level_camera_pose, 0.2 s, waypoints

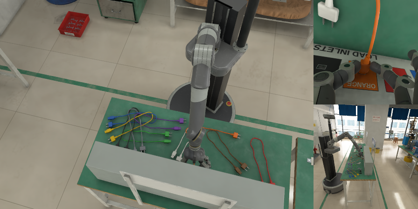R 125 1603 479, -1 92 -38, 100 -2 -8, 16, tips 0 -22 175, 30 93 177, 0 18 177, -30 93 177. Base. Camera 2471, -4 87 49, 100 5 0
R531901370499592462600498492016t500500500i500500500m500500500r500500500 B500500500

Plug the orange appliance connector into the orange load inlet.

R531900368498592461600498492001t500517493m500474488
